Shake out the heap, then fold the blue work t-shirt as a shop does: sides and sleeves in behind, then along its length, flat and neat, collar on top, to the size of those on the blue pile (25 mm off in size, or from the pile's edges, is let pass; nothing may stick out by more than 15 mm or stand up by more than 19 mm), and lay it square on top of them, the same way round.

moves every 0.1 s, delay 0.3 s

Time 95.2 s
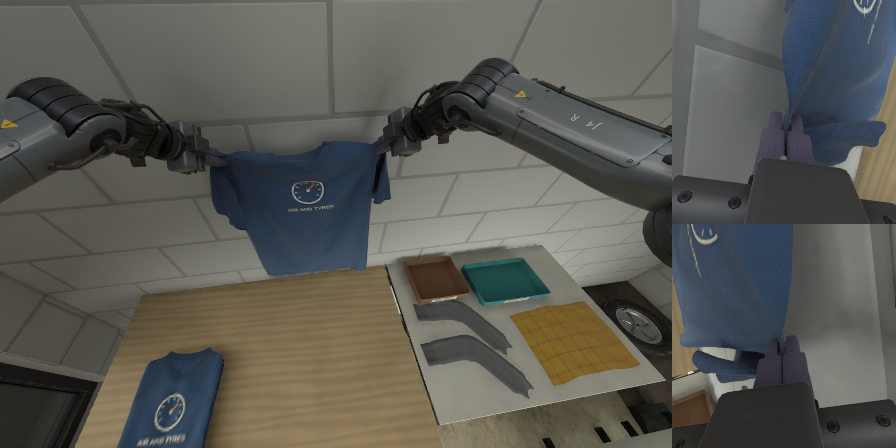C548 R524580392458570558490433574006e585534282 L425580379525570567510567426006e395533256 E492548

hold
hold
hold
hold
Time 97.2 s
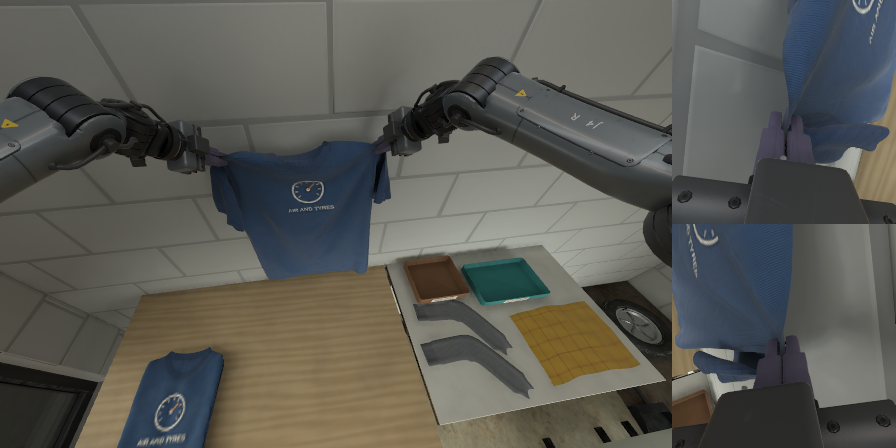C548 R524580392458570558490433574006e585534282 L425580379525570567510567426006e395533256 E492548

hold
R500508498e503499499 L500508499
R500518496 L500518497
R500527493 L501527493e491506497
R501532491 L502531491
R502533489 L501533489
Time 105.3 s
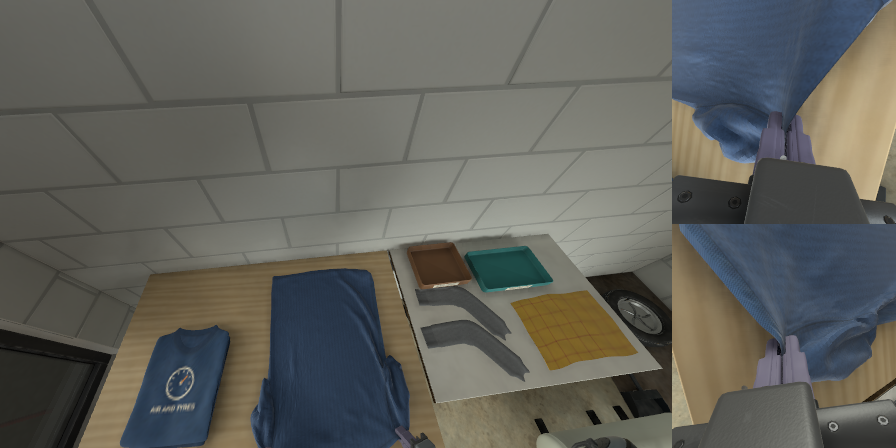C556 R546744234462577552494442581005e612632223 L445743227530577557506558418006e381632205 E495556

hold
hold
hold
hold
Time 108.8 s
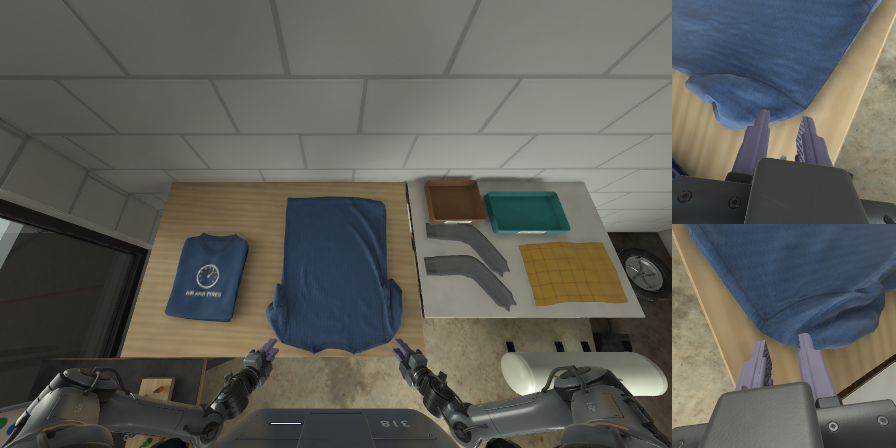C569 R552735224474582552519452586031e616625212 L438735225527582551517548414031e374625214 E500569

R508496496492514502504e506493502 L492497497493486498505
R509497498493514502500 L491497497492486498500
R508498498493514503500 L491497498492486498500
R508498497492514503500 L492498496493486498500
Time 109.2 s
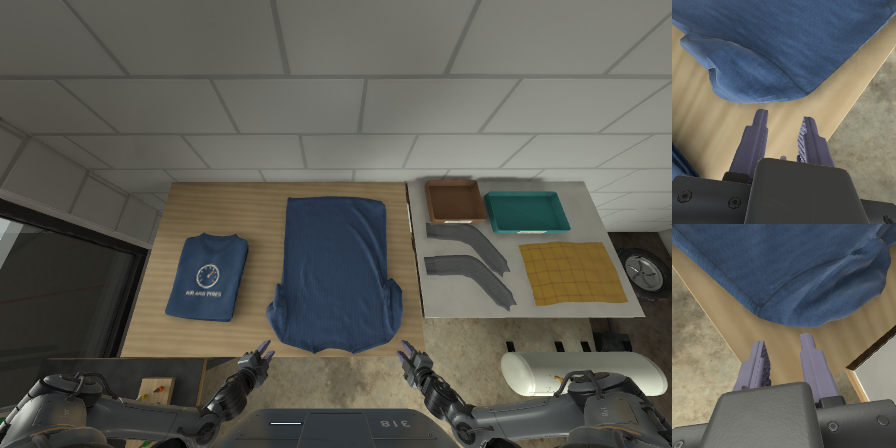C569 R556733222483587546539463584035e619622212 L434733223519587546538537415036e371621213 E500569

R508497497492514502505 L493498497493486497504
R507497498493514502500 L493498497492486497500
R506497497493514502500 L492498498492486498500e494492504
R507497497492514502500 L495497498492486498500e494492505
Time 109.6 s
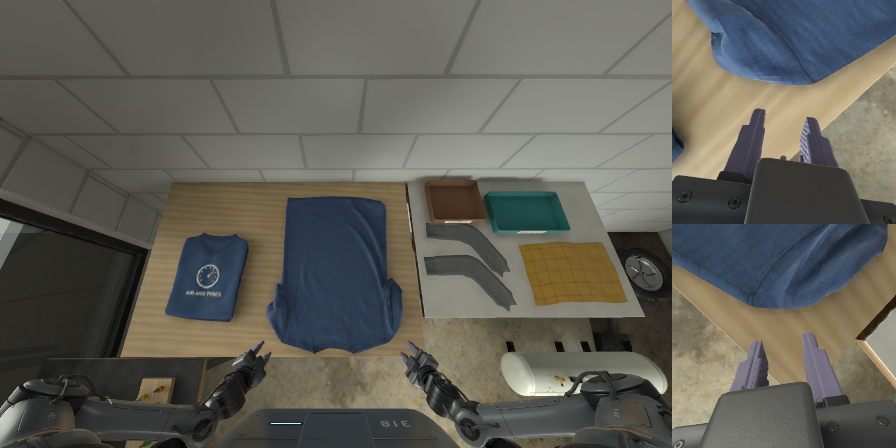C569 R560732221488591539558474577040e622618211 L430732222513591539557526422040e368618212 E500569

R506497498492514502504 L495496498493486498505
R505497498492514502500 L495496498493486498500
R504496498492515502503 L495496497492486498500
R504495499493515502500 L497496499492486497500
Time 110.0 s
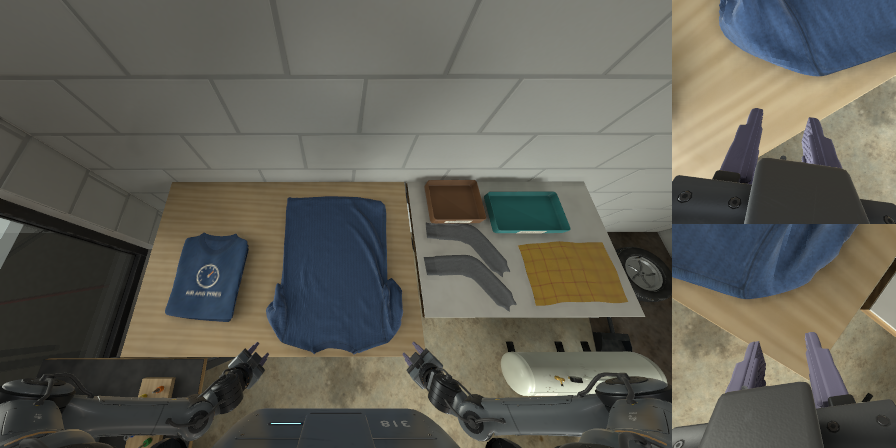C569 R562731220493595531575484565044e625614211 L428731221508595531574515434045e365614213 E500569

R503494498493514502500 L497495498492486497504
R502493497492514503500 L498493497492486498500
R502492498492514502505 L498492498493486498504
R501490499493514501500 L499490500493485498500
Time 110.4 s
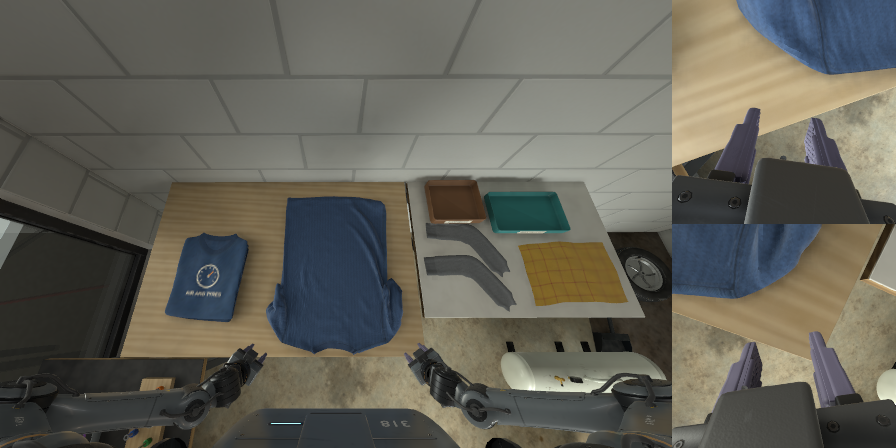C569 R564729219496598521588493548047e628610211 L426729220506598520587505451049e362610214 E500569

R500488500494515500504e505491505 L498488499493485500503
R500483501494515500500 L500483501494485501500
R500479502494515500500 L500479502494485501503
R501478502494514499500 L500478502494486500500
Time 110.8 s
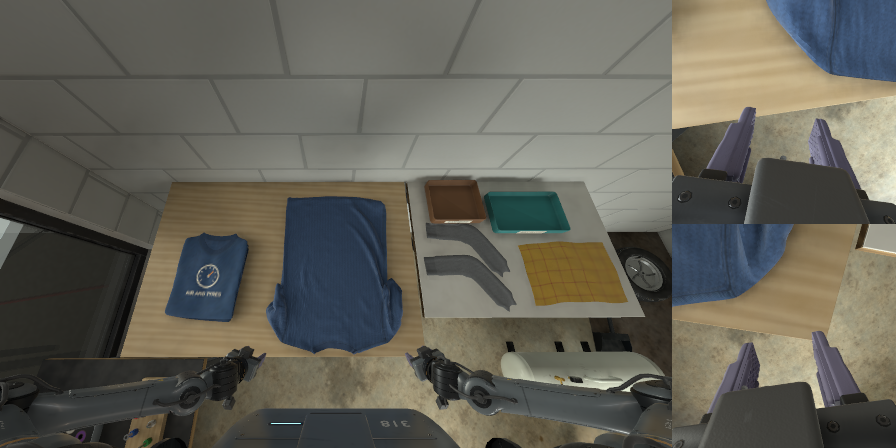C569 R565724218498599511596499527056e630606212 L425724220504599511596500472056e359606214 E500569

R500479503494512499504 L500479502495488500500
R500483502496510499500 L500483502496490501500
R501488501497507499500 L500488502497493501500
R500494500498504500500 L500493501498496500500
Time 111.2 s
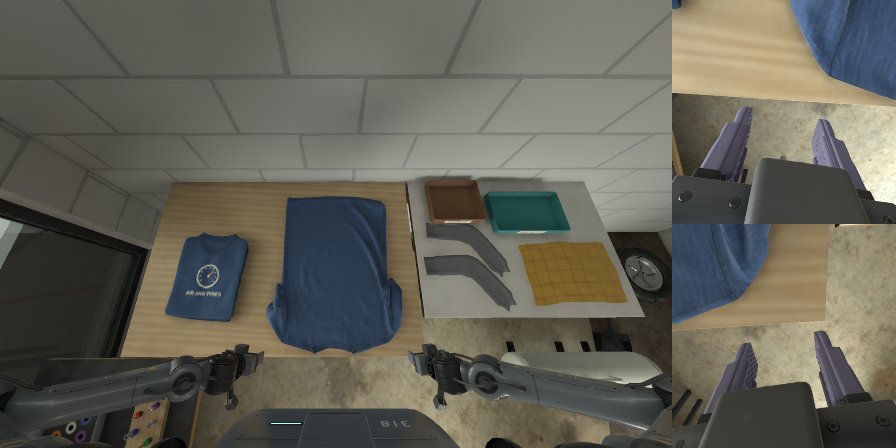C569 R565715220500600503600500507060e633601213 L425715221501600503600499492059e357600215 E500569

hold
hold
hold
hold
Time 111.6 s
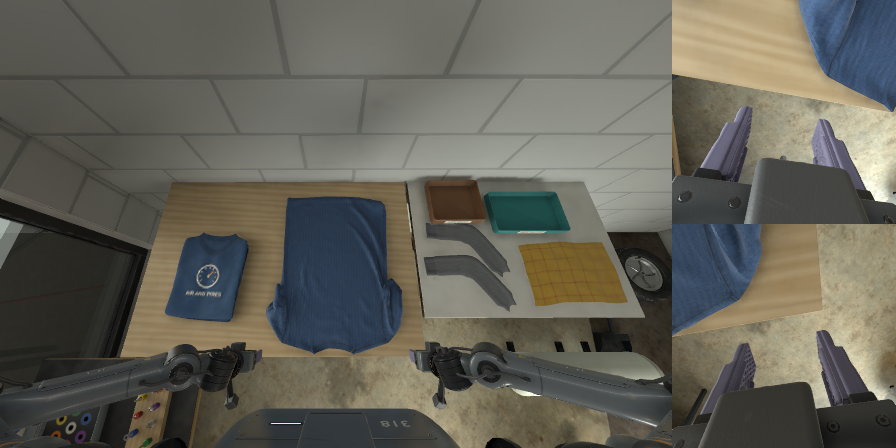C569 R565711220500600500600500499060e634600214 L425711221500600500600500500059e356599216 E500569

hold
R500501507500500500503 L501502506500500500505
R500503516500500500510 L501504514500500500512
R500505526 L502505522
R500507530500500500517 L502506525500500500519e508510515
R500507531 L502507527
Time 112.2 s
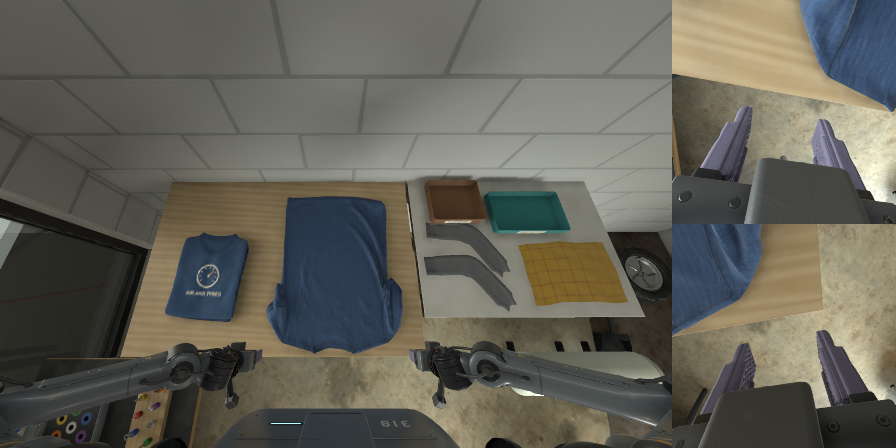C569 R565712222500600500600500499060e633601215 L425712223500600500600500499059e357600217 E500569

R500506532500500500507 L502506528500500501514
R500507532 L502506527
R500507532500500500507 L502507528500500500507
R500507532e491507517 L502507527
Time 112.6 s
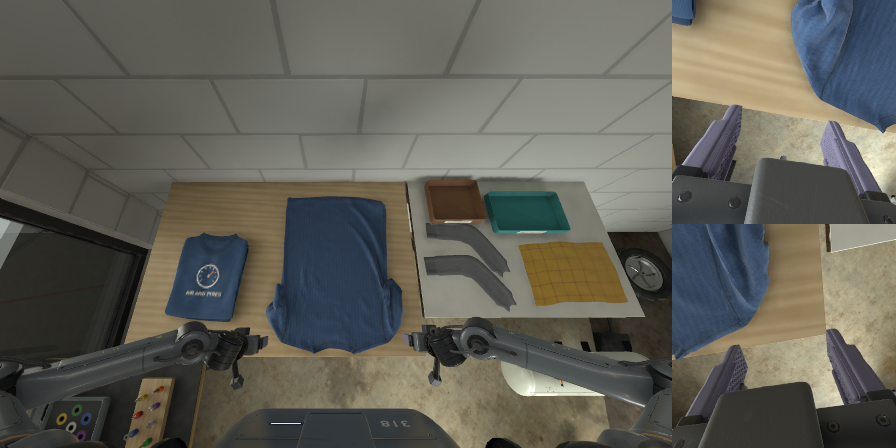C569 R565715235500600500600500499084e630605220 L426715234500600500600500499084e360604222 E500569

R500506530499500500503 L503506526500501500503
R500505524 L502505521
R500503515500500500500 L501503513
R500502506 L500502504
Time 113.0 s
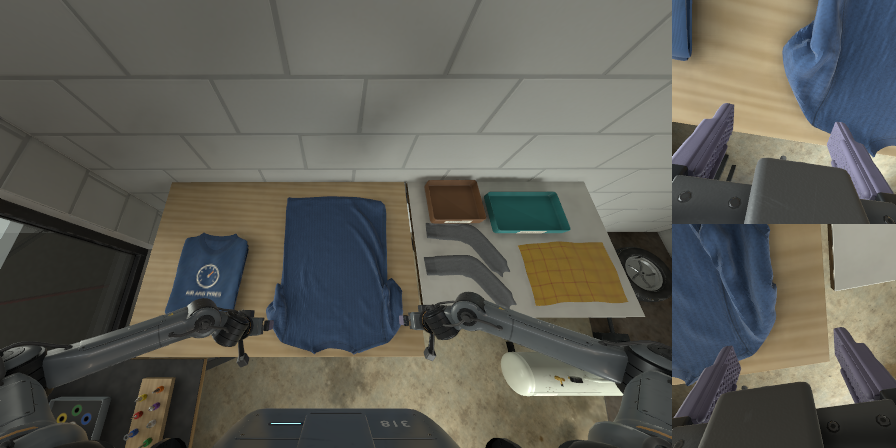C569 R565718249500600500600500499094e626608227 L427718246500600500600500499094e364609228 E500569

L501500502
R500500500
L500500500
R500501499500501500494 L500501499500499500494
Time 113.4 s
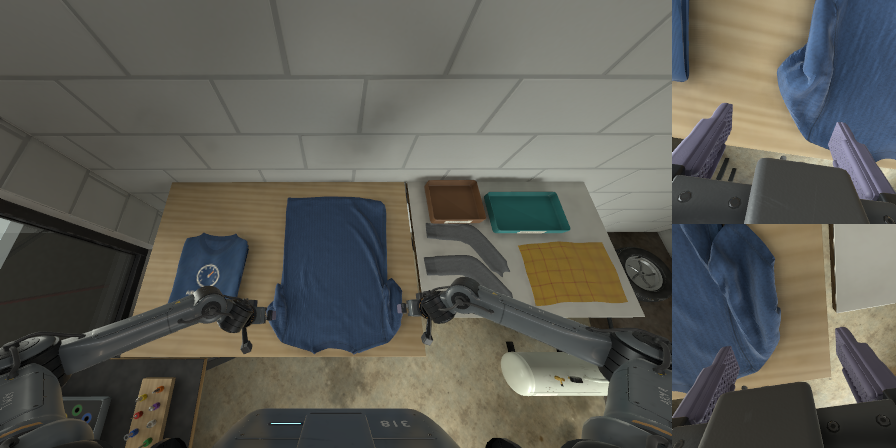C569 R565719255500600500600500499094e625609229 L428719251500600500600500499094e365610229 E500569

R498505496500503500500 L500505498500495500500
R496510493500506500483 L501510497500491500483
R494516490500509500500 L502517495500488500500
R492520489500512500474 L502521495500484500471
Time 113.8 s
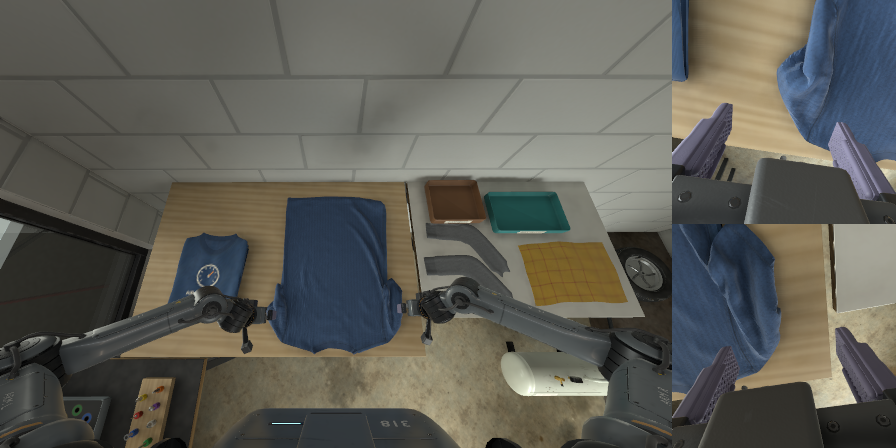C569 R565720254500600500600500497094e625610229 L428720251500600500600500502094e365610229 E500569

R492522488500513500500 L502522495500482500500
R493523490501513500489 L502522496500482500460
R495524491501513500500 L502523496500483500500
R496524492500512500496 L501524497500484500482e509512498
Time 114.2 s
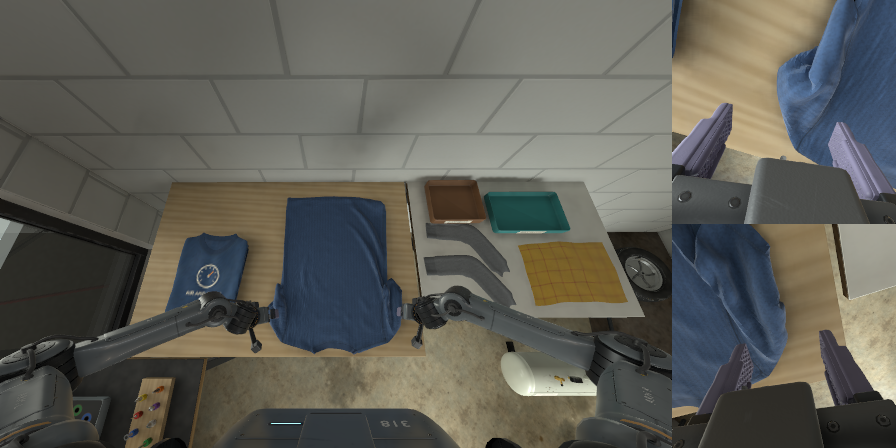C569 R562728250500600499598500481066e622615226 L428729249500600500597500525082e368615227 E500569

R496524494500509500500 L501524497500488500500e510512500
R497524496500506500500 L501523499500492500500
R498524496 L502522498
R498522498e489509503 L502520498
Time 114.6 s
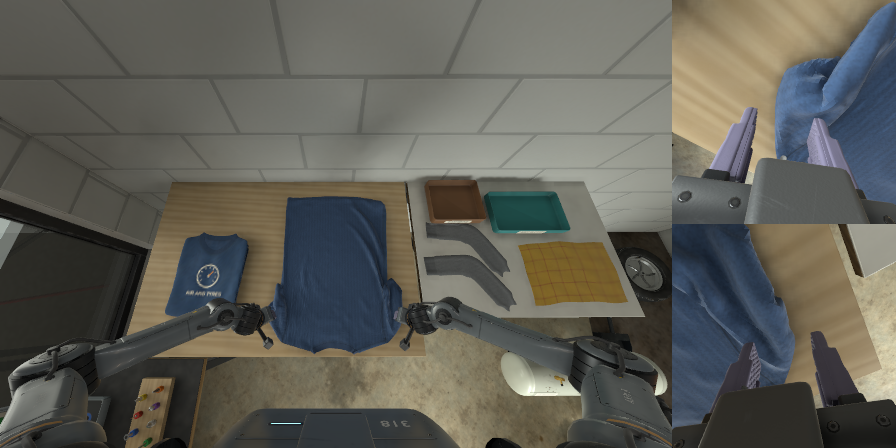C569 R559739246500600500593500464050e617621224 L429739247500600500589501547050e372621225 E500569

R499517499 L500516499
R500512500 L500511500
R500506499 L500506501
hold
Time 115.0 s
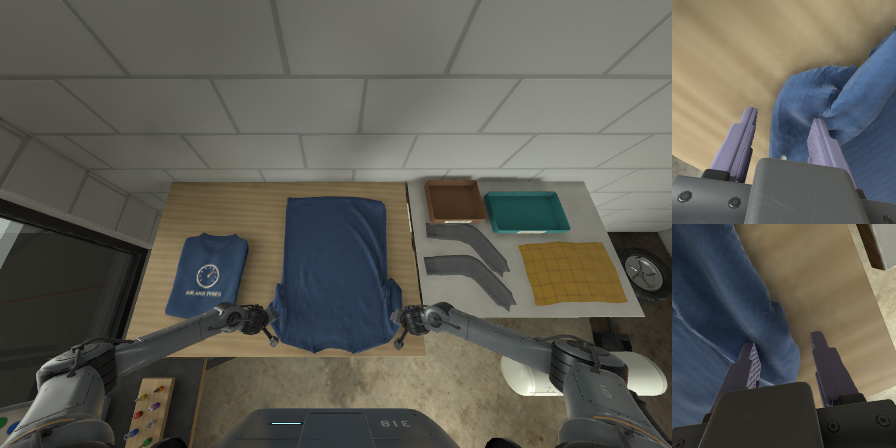C569 R559749245500600500592500461050e612626224 L430748247500600499587501549050e377625225 E500569

hold
hold
R499500500501500500483 L501500500500500500483
R498500501500500500466 L502500501500500500466
R498500501 L502500501
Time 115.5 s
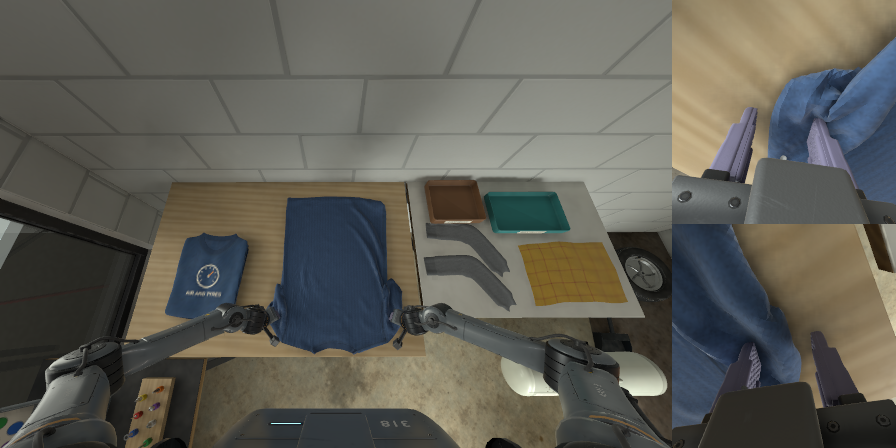C569 R559750245500600500592500462050e612627224 L430750247500600499587500549050e378626225 E500569

R498500502500500500460 L501500502500500500460
R498500501500500500460 L502500501500500500460
R498500500500500500490 L502500501500500500462
R498500501500500500493 L502500501
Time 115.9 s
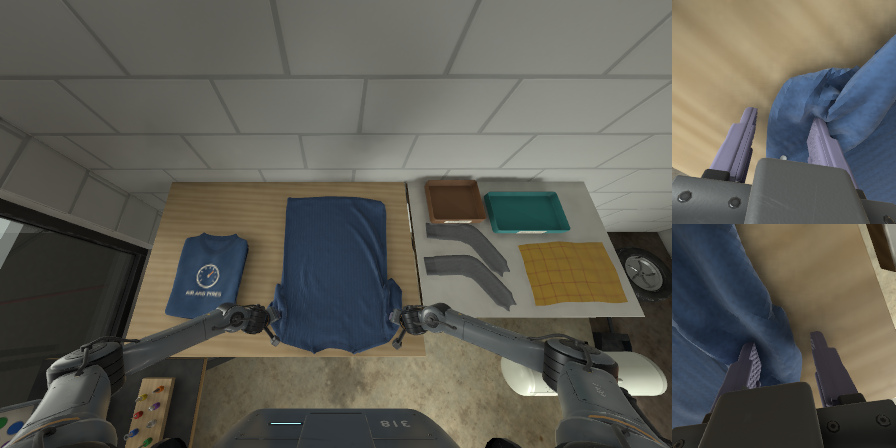C569 R558750246500600500592500462036e611627225 L430750247500600500587500549045e378627225 E500569

R498500500500500500495 L502500501
L501500500
R499500500
hold
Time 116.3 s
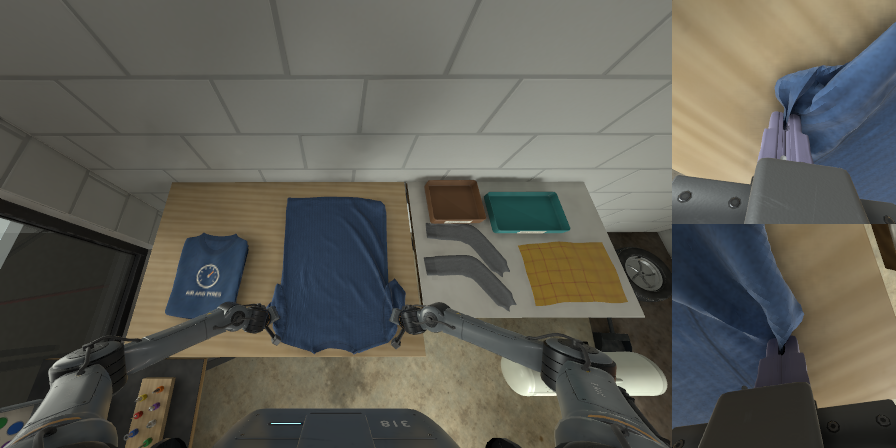C569 R557750246500600500592500461007e611627225 L431750248500600499587500549003e379627225 E500569

hold
R501500500
hold
hold
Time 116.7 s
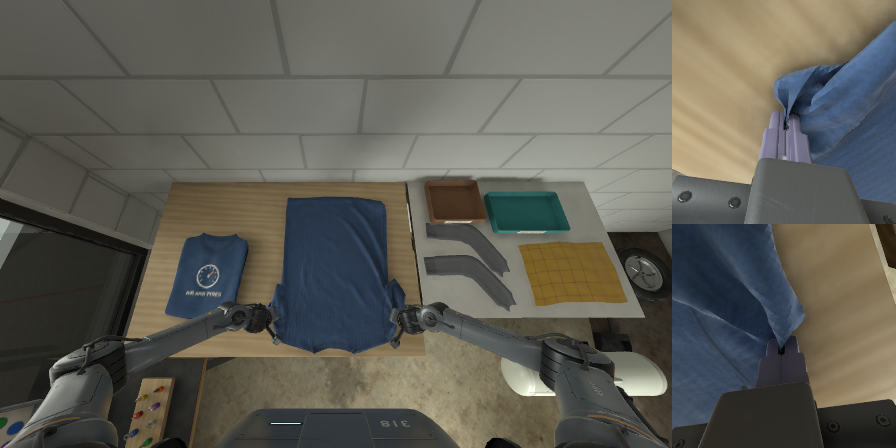C569 R557750246500600500592500461004e610628225 L431749248500600499587501549003e379627226 E500569

hold
R501495500502502499500 L500495500502498501500
R503488500503504499500 L499489500503496502500
R504482499504506498500 L497484499504495502500
R505479500505508497500 L496481500505495503500
R505479499506508497500 L495480499505494503500
